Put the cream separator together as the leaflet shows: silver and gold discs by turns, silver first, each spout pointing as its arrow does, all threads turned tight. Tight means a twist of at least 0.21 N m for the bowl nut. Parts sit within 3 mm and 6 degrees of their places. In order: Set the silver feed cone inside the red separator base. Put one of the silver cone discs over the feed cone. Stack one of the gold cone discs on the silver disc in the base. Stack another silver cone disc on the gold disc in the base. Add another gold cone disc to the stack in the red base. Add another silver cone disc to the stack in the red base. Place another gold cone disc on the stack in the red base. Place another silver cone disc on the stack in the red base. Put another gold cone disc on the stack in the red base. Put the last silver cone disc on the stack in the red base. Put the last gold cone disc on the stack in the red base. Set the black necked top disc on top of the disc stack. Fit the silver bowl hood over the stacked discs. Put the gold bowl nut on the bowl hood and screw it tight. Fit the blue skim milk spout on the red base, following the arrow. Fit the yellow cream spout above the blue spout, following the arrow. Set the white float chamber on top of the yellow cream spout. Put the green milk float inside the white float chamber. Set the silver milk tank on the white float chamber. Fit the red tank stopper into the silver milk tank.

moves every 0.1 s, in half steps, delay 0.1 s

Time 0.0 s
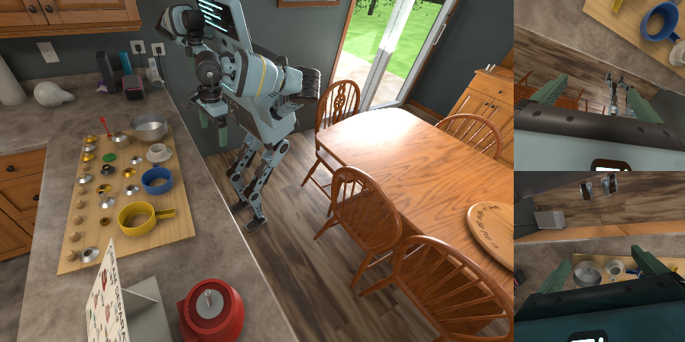C544 R443614517500600500560500420110e400580576 L475617405500600500440500580110e546581429

hold
R501492502e493510486 L501492502
R504476503498500501500e484520468 L504474503498500501500e505472511
R505460502e486516460 L504454503499500503500e506450517
R505448504499500503500e496504462 L504442503499500503500e504440521
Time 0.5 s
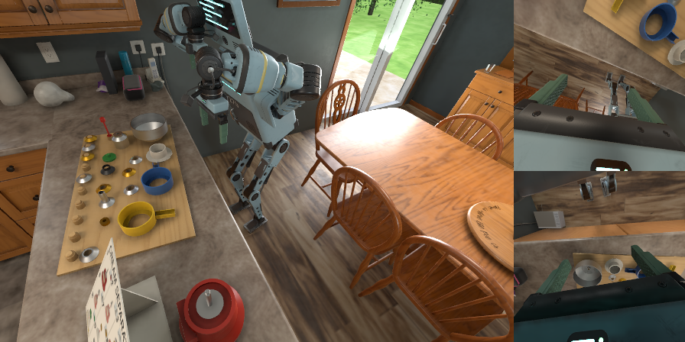C544 R444610518499600499560500420110e398582573 L476612406500600499440500580110e546578430

R504444503e505494470 L504442503498500501500e501440520
R503450501e511482486 L501450502e498444519
R500458500500500500500e516470505 L500458500e497448517
R497466499e518464518 L497468499e495454516
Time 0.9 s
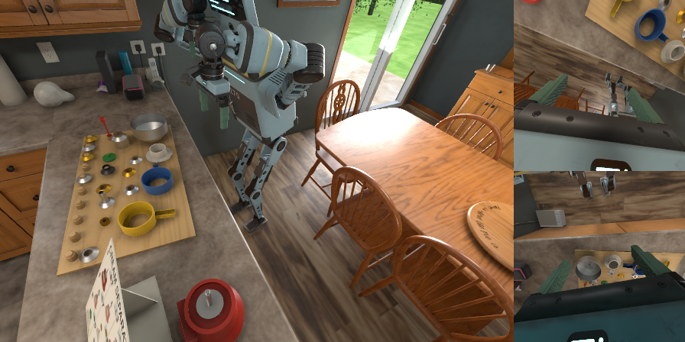C544 R445598518498600499560500420110e399580567 L477600406498600499440500580110e547565434

R494476496502500499500e519468524 L494480496502500499500e488462515
R492496493503500496500e510488515 L492504493503500496500e482482505
R492506493503500496500 L492514493503500496500
hold
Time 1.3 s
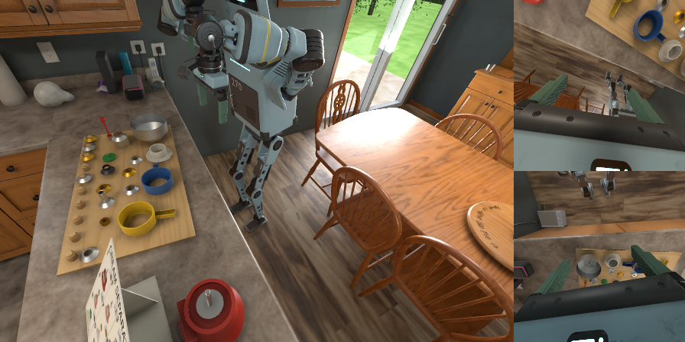C544 R444594518499600500560500420110e403574571 L476597406500600500440500580110e544557437

hold
hold
hold
B501501502
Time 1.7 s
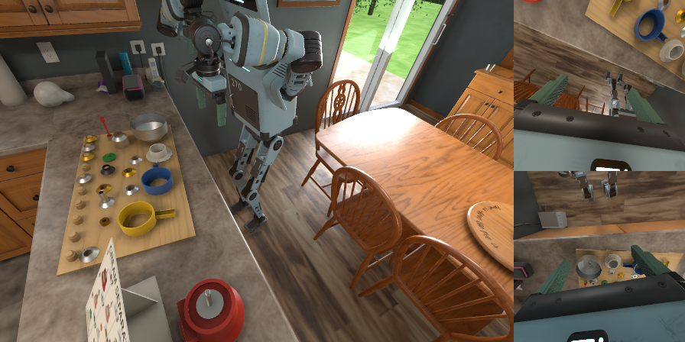C544 R443594517500600501560501420110e403575571 L475597405500600500440500580110e543558436

R499500498 B504504508
B509509515
B513513522
B516517529
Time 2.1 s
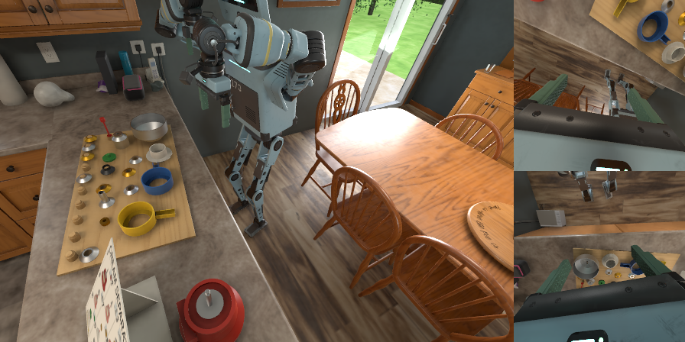C544 R444594512500600500562500422110e402575566 L479597401500600500438500578110e546558435

B520520535
B523524541
B526527547
B528530552
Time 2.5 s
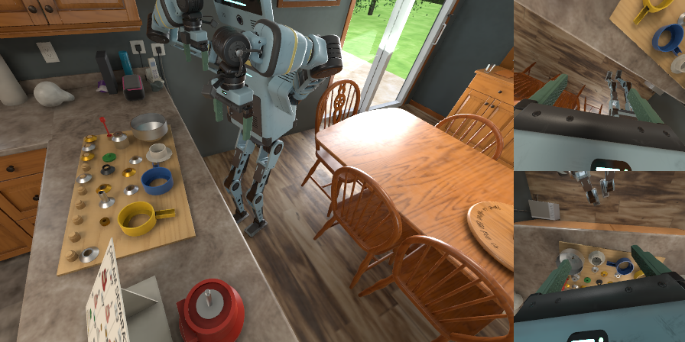C544 R447594492500600500571500429110e400575543 L495597386500600500429500571110e556558427

B530533556
B532536560
B534537563
B536539566
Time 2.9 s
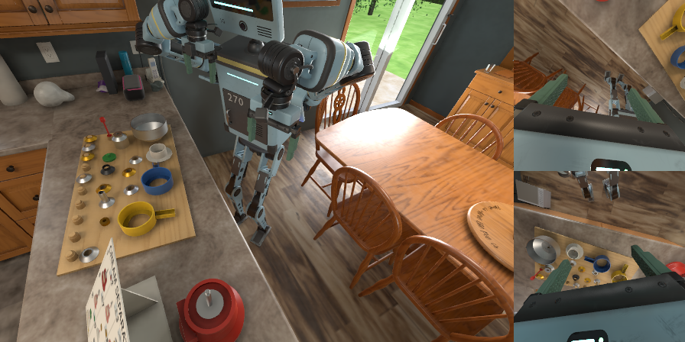C544 R457594462500600500582501443110e401575505 L523597365500600500418500557110e575558417

B537540567
B537540568
B536540568
B536541569
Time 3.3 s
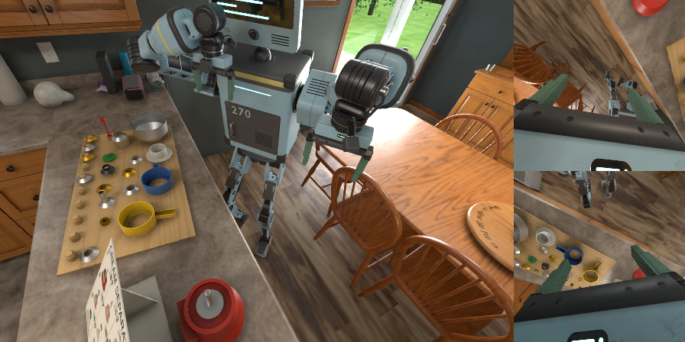C544 R475595429500600501592501461110e411575460 L559598348500600500408500539110e599558410

B536540567
B535538565
B534537562
B532535558
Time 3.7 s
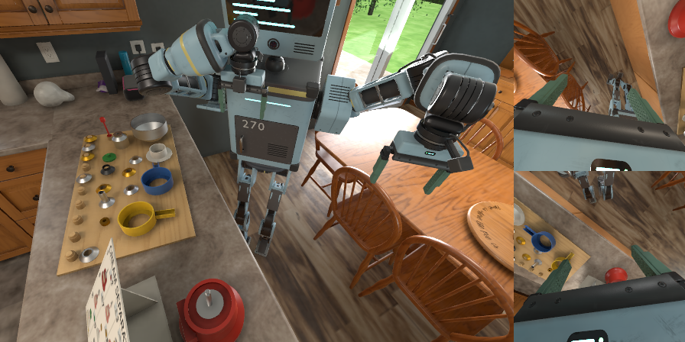C544 R500594401499600500598501480110e431575419 L598598339500600500402500520110e625558408

B529532555
B527529550
B525526545
B522522539
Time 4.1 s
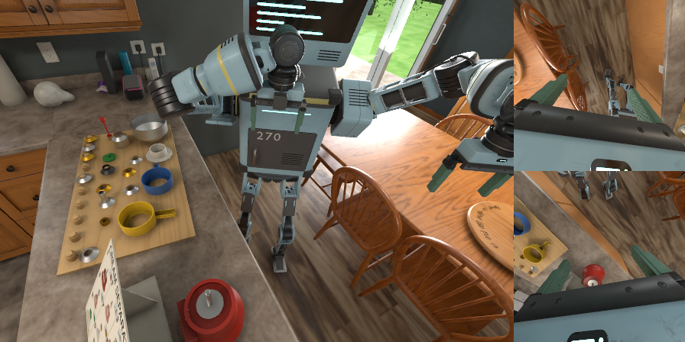C544 R523594383499600500600501496110e453575388 L630597337500600500400500504110e646558410

B518519533
R496500502 B515515527
B511511520
B507507513
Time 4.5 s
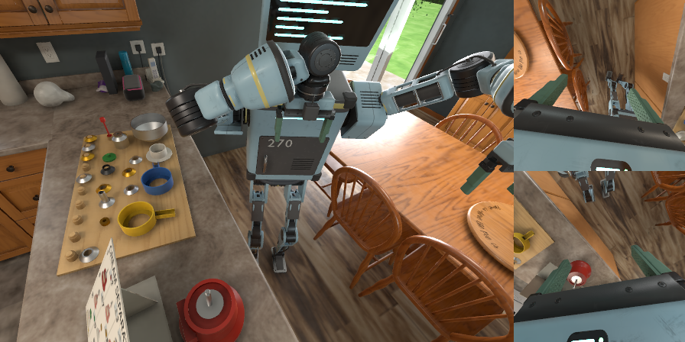C544 R537594374499600500600501506110e469575371 L649598339500600500400500495110e659558413

B503504506
hold
hold
hold
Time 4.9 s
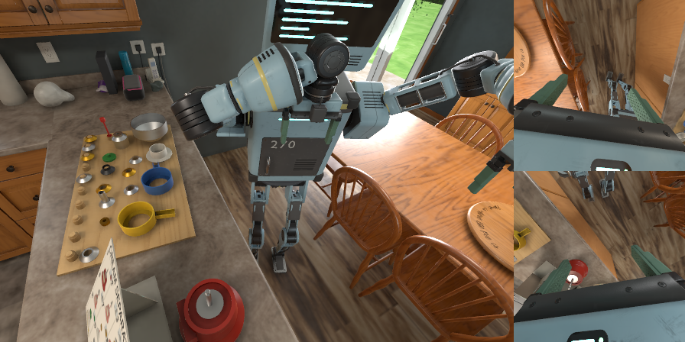C544 R540595373499600500600501507110e473575367 L652597339500600500400500493110e662558414

hold
hold
R500480500e498480510 L501504520500494500500
R496462497500502500500e493462522 L501506542500488500500
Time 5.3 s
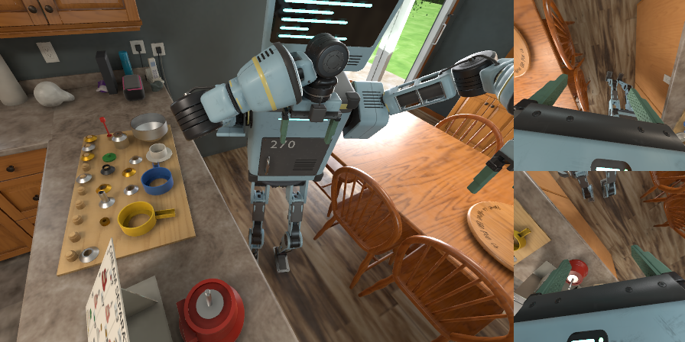C544 R540594373499600500600501507110e473575367 L651598340500600501400500492110e662558414

R478460484500508500500e477464525 L502506566500482500500
R456472466500516500500e454470528 L501508580500476500500
R429496444500528500500e424474537 L501514585500474500500
R408518430500538500500e405478547 L501514585500474500500
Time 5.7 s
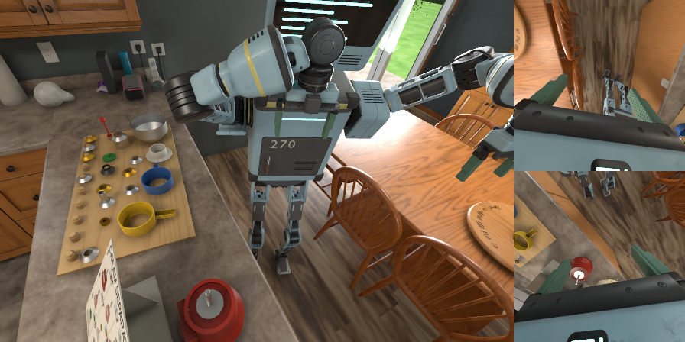C544 R533587368499600500600501499110e468567373 L652600355500600500403500477110e669558426

R397530427497546499500e403478556 L500512588500474500500
R395536430497552499500e416482556 L503514589502472499500
R399536439498556501500e428500544 L503510589502474499500
R403536446500558500500e439518527 L504512586501474502500
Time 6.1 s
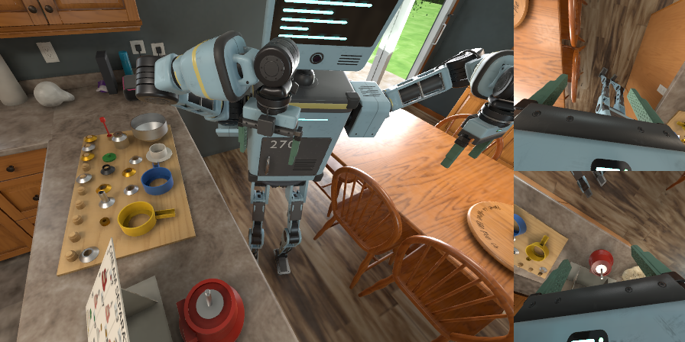C544 R511594353500600500593500463110e448563384 L652603374500600500409500458110e677563442

R408534453500558500500 L503510568501478502500
R411532458500558500500 L502508548502486499500
R415532465500558500500 L500504527502492499500
R419530470498558501460
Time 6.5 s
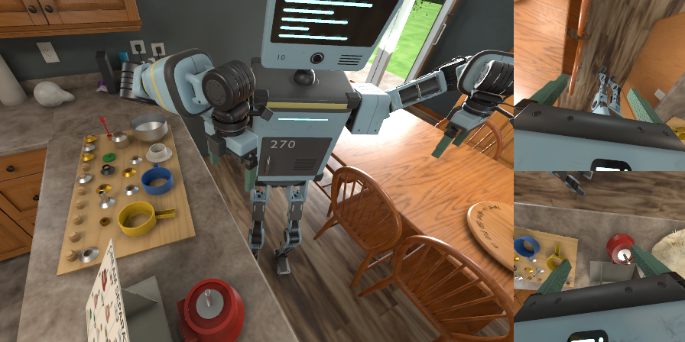C544 R491602344500600501568501427110e436569389 L653605387500600500416500446110e683572453

R422528475498558501460e464516525
R425526480500558500460e466514526
R426524484500558500460e467520524
R427526486500558500461
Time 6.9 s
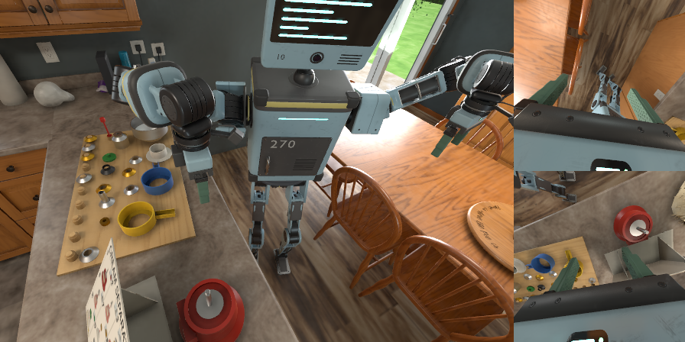C544 R474608339500600501530501405071e427573395 L653605387500600500416500446110e683572454

R429522489498558501500
R429526494500558500500
R431524497500558500500
R432522499500558500500
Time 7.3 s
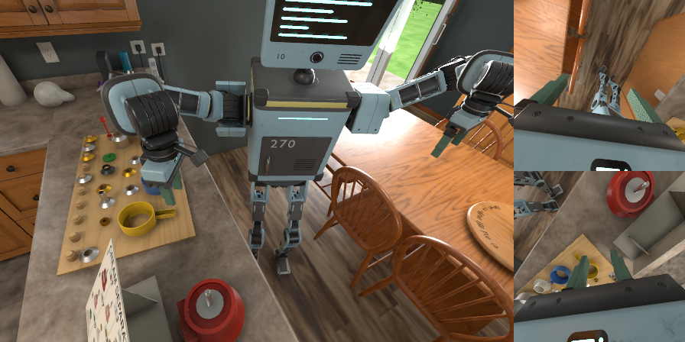C544 R458613338501600500486500401039e420579400 L653605387500600500416500446110e683572454

R432522503500558500500
R431522506500558500500
R432522508500558500500e475518531
R433524510500558500500
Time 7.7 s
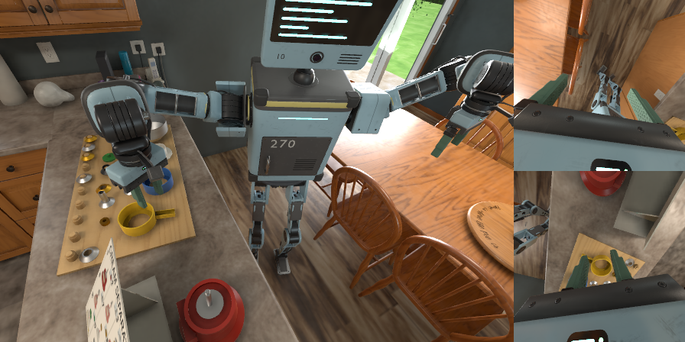C544 R443618339501600500445501417039e414585405 L653605387500600500416500446110e683572454

R433524514500556500500
R433520519500558500500
R432524521500558500500
R431526524500558500500 L500500500
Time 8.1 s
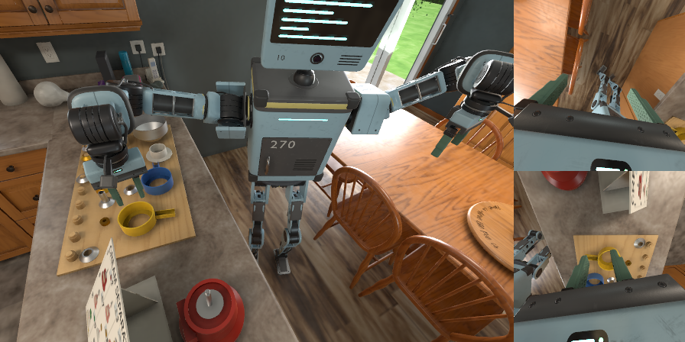C544 R429624343501600500415501448039e409590412 L653605387500600500416500446110e683573454

R431526527500558500500
R430526529500558500500
R429528536500558500500
R429530541500558500500
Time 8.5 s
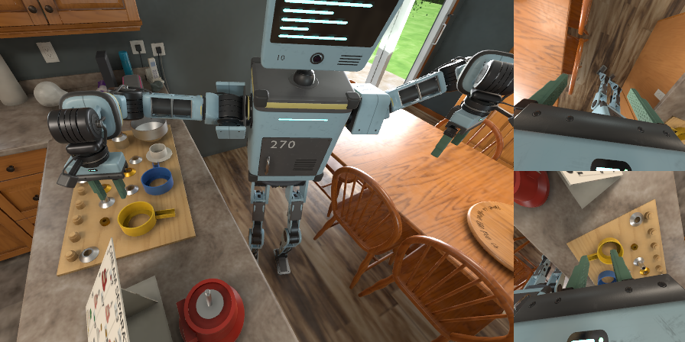C544 R414629349501600500401501490039e405599420 L653605387500600500416500446110e683573454

R426530545502558499500
R424532548502558499500
R421534556501558502500
R418536564501556502500
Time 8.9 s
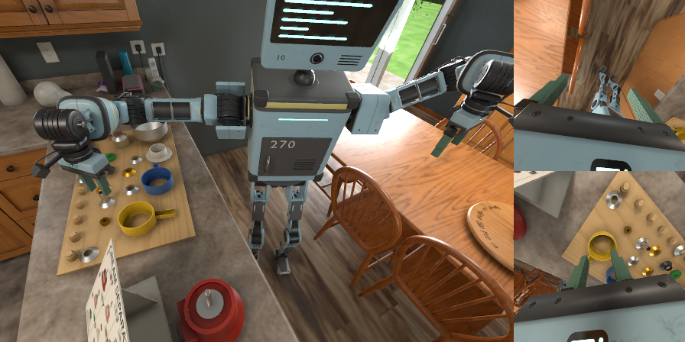C544 R398636360501600500406501534039e402610429 L653605387500600500416500446110e683573454

R416540572500556500500e499544559
R412544579500554500500e498538566
R413548585500550500500e502526569 Le499498498
R419554584500544500500e504510574
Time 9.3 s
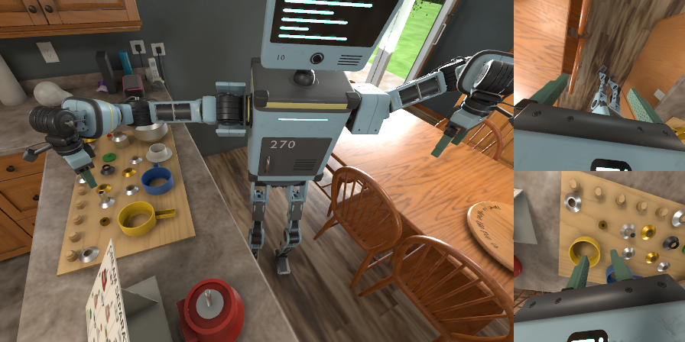C544 R379645377500600499428501569039e401620441 L653605387500600500416500446110e683573454

R429560577500534500500e505500567
R443562565500526500500e507488562
R466556540501514502500e505488540
R488540515501506502500
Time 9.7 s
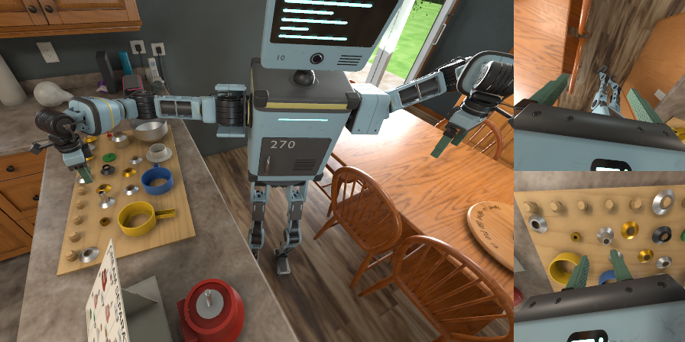C544 R366657392501600500446500584039e403621456 L653605387500600501416500446110e684573454

R497528504
R500514500500500500500
hold
hold
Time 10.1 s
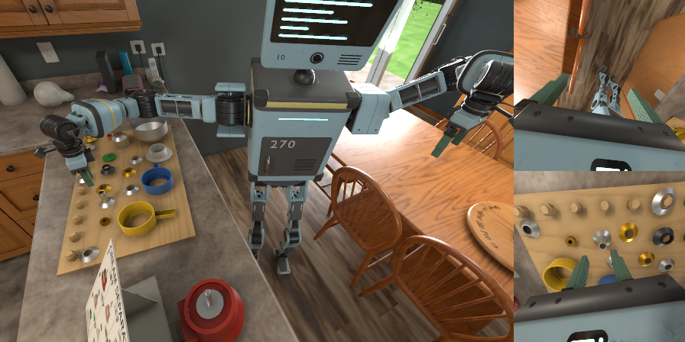C544 R365663394500600500448500585039e403620459 L653605387500600500416500446110e683572454

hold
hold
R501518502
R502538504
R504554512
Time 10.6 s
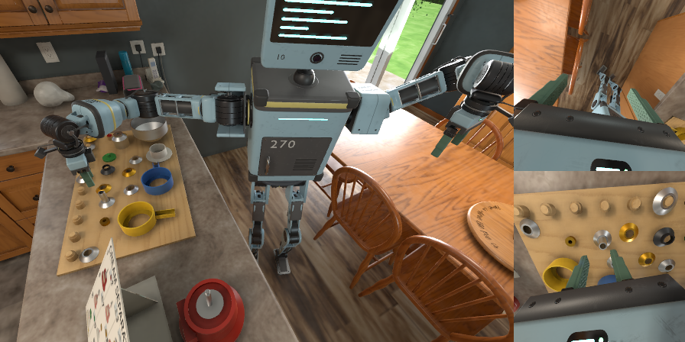C544 R365664394500600500448500585039e403620459 L653605387500600500416500446110e683572454

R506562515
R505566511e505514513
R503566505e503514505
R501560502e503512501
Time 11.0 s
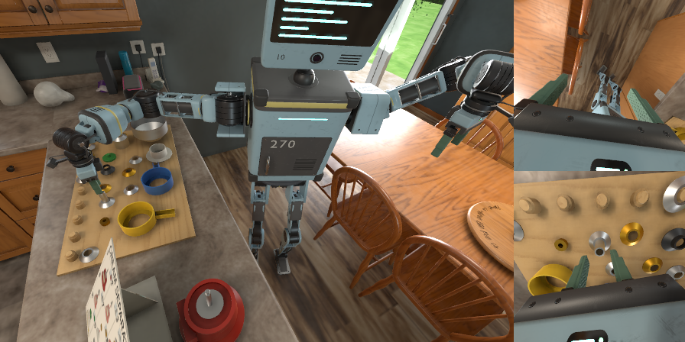C544 R366677396500600500448500585039e404622462 L653605387500600500416500446110e683572454

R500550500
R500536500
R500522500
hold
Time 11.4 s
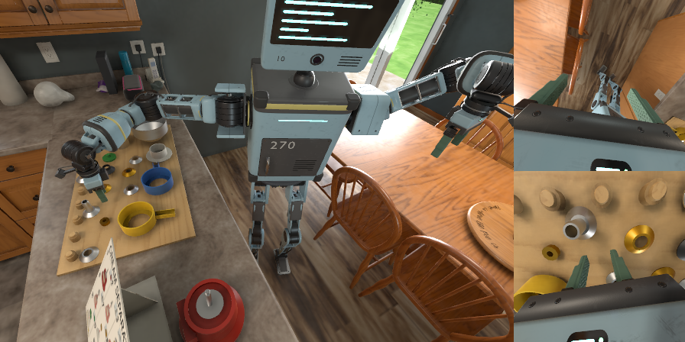C544 R366688396500600500448500585039e404624462 L653605387500600500416500446110e684573454

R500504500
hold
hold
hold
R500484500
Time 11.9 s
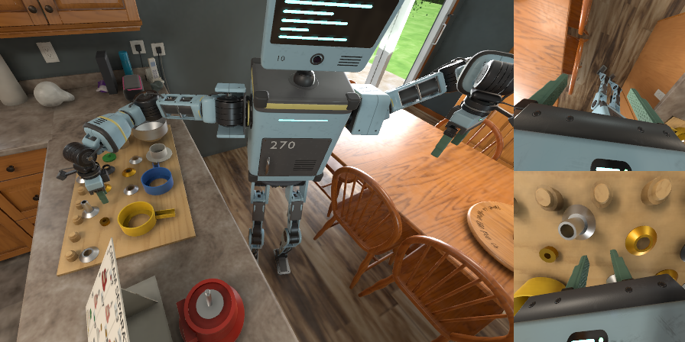C544 R366690397500600500448500585039e404623462 L653605387500600500416500446110e684573454

R499466498
R491450487500504500500
R482440473500508500500e492492471
R470440455500514500500e488490446
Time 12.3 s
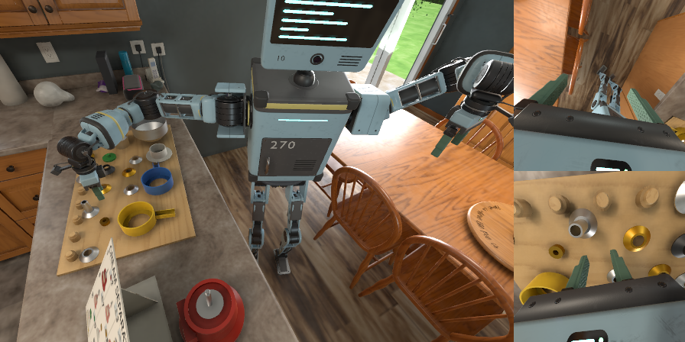C544 R365682395500600500449500586039e404622461 L653605387500600500416500446110e684573454

R460450444500520500500
R461468446502520499500
R470482455500514500500
R483502475501508502500
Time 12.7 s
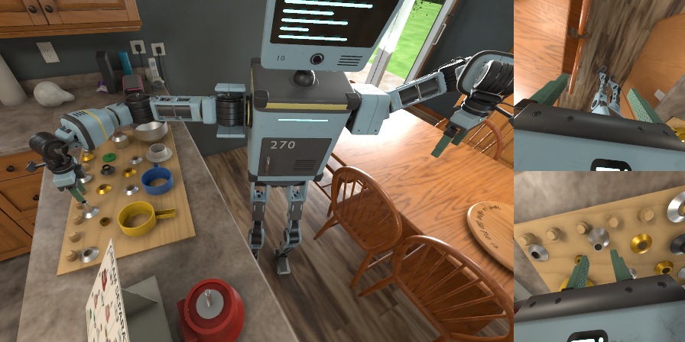C544 R357672384501600500461500592039e401619447 L653605387500600500416500446110e684573454

R491516491
R497518499
R499510498
hold
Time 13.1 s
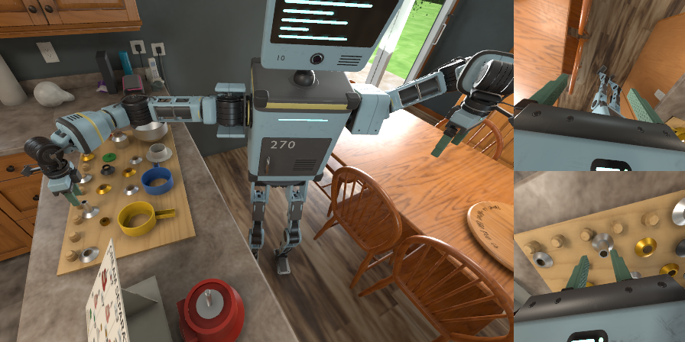C544 R355675382500600500463500593039e401617442 L653605387500600500416500446110e684573454

hold
hold
R505514509
R508528516
R506542515
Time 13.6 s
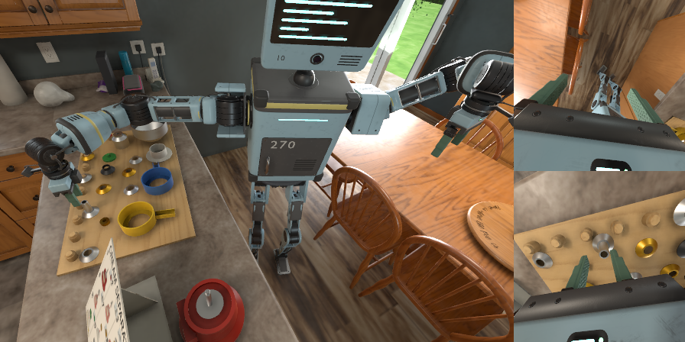C544 R355676382500600500463500593039e401617443 L653605387500600500416500446110e684573454

R504548507
R501544502
R500538500
R500530500
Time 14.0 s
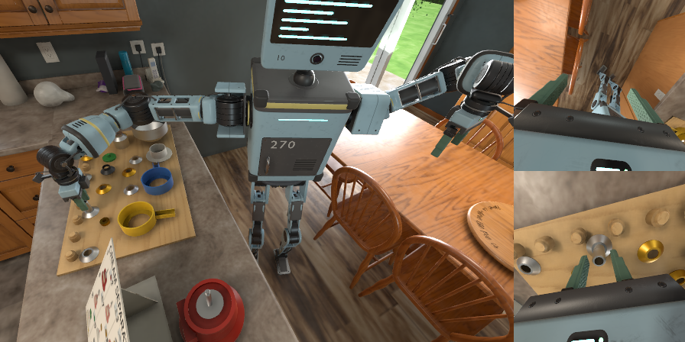C544 R356684384500600501463499593039e401618445 L653605387500600500416500446110e684573454

R500522500
R500512500
hold
hold
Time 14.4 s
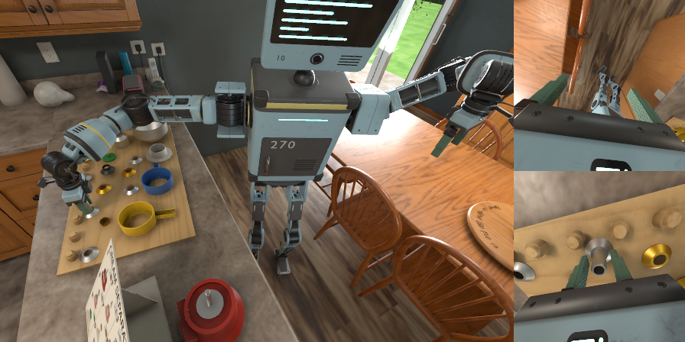C544 R356690384500600500463500593039e401618443 L653605387500600500416500446110e684573454

hold
hold
R500500500498500501477
hold
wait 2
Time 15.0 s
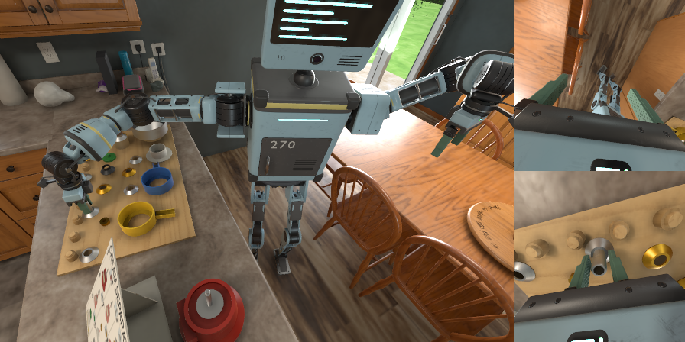C544 R356691384500600500463500593025e401618444 L653605387500600500416500446110e684573454

hold
hold
R500488500500500500493
R500468500500500500504e499506507
R504446498e500504509
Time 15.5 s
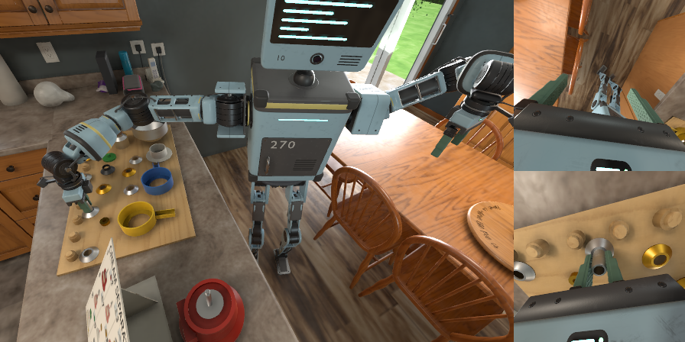C544 R356690384500600500463500593022e401618444 L653605387500600500416500446110e684573454

R511428495e499500507
R531424482502496499500e501498502 Le500498500
R560426460501490497500e500496496
R584436441499486498500e500490487
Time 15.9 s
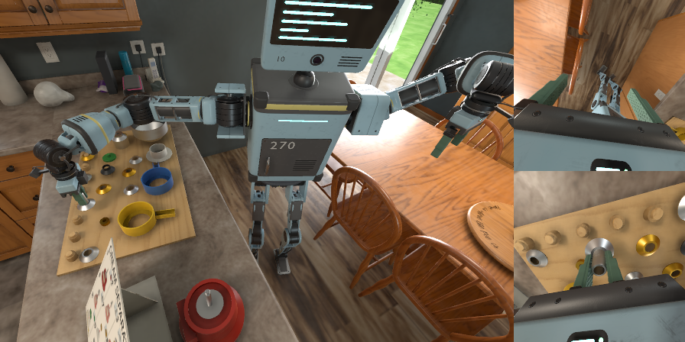C544 R359676382500600500462500593022e401618446 L653605387500600500416500446110e684573453

R597452435502482499500e500490473
R604456431500478500500
R608458429500476500500
R608464429500476500500
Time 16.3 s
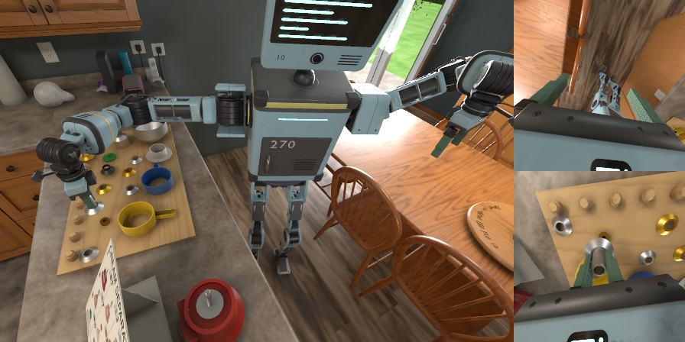C544 R379664368500600499450500587022e401616441 L653605387500600500416500446110e683573454

R607464427499474498500
R606464430499472498500
R606464430500470500500
R606464430500470500500
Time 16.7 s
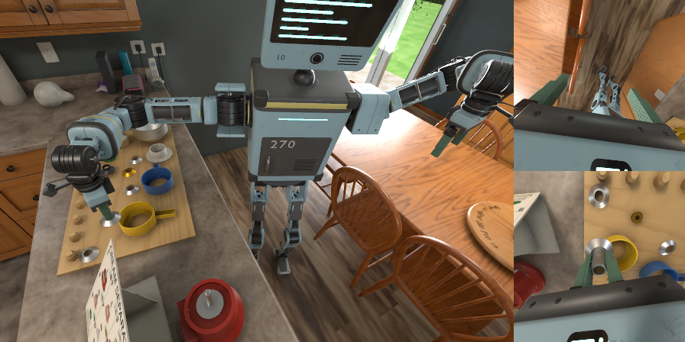C544 R402656352500600499434500575022e402611428 L653605387500600500416500446110e683573454

R608464429500470500500e527466417
R608468429499470498500e533464416
R607470427497468499500e541464414
R608476429500468500500
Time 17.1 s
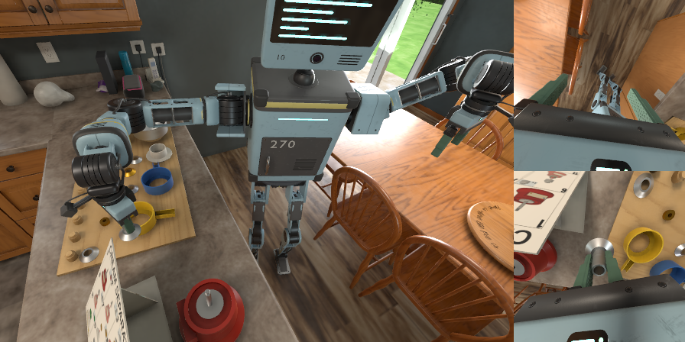C544 R425648336500600499419500558022e407604410 L653605387500600500416500446110e683573454

R609474428500470500500
R609482428500472500500
R609482428497472499500
R609484428497474499500
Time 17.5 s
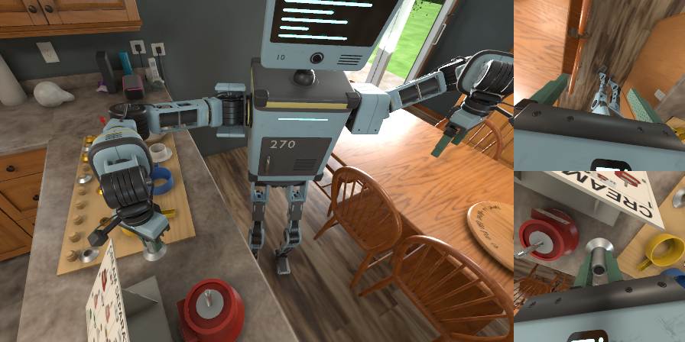C544 R448643320500600500408500538022e420598390 L653605387500600500416500446110e683573454

R609482428498476501500
R606486430498480501500
R597492435498484501500e600486440
R576500450499488498500e582492458
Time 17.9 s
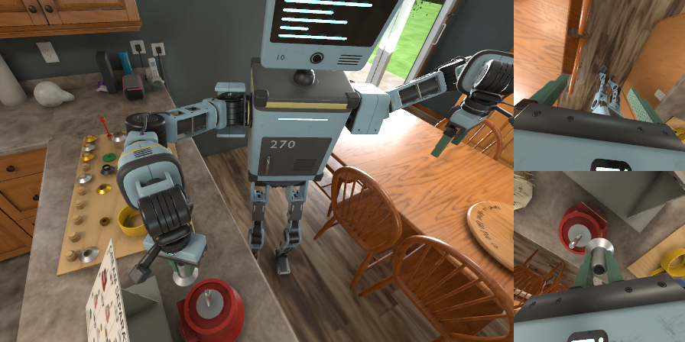C544 R471640304500600499402500521022e439595373 L653605387500600500416500446110e683572454

R545512470
R520514485498498501500
R505514493498498501500
R503504496
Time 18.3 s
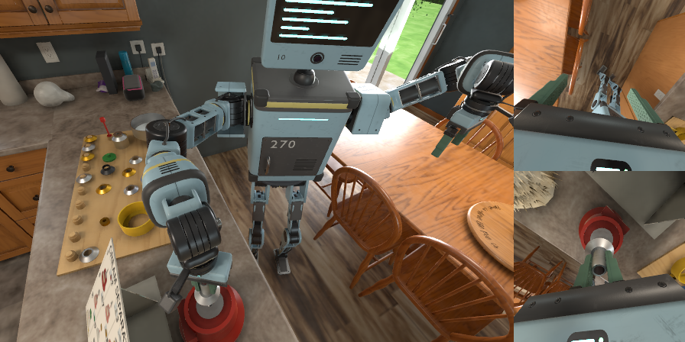C544 R483642296500600499401501515022e452595366 L653605387500600500416500446110e683572454

hold
hold
hold
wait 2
R496506509
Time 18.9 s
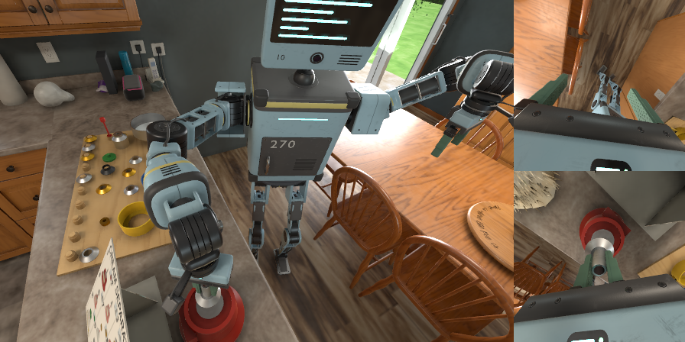C544 R483642295501600498401501514022e452595366 L653605387500600500416500446110e683573454

R492514515501500502500
R495520512
R498526505
R500532500
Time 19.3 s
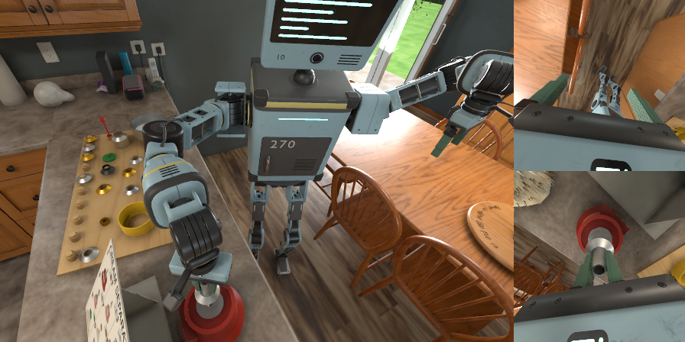C544 R482646298500600499401500514022e449596367 L653605387500600500416500446110e683573454

R500538500
R500546500
R500556500
R500556500
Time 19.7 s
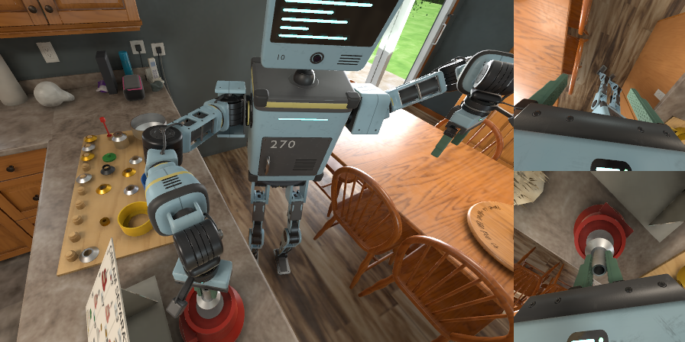C544 R482655298500600499401500514022e448600367 L653605387500600500416500446110e684573454

R499550498
R499538498
R500526500
R500512500
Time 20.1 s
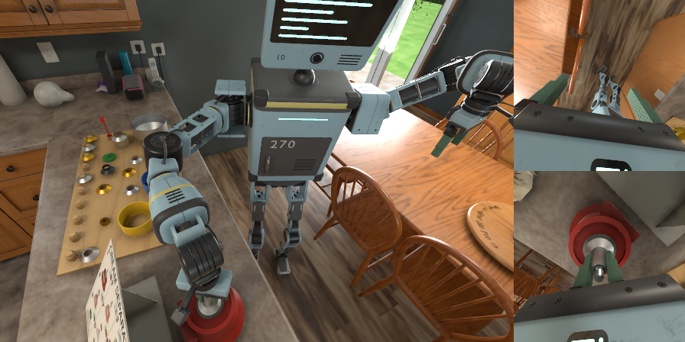C544 R482665298500600499401500514022e448605367 L653605387500600500416500446110e683573454

hold
hold
hold
R500500500500500500514
hold
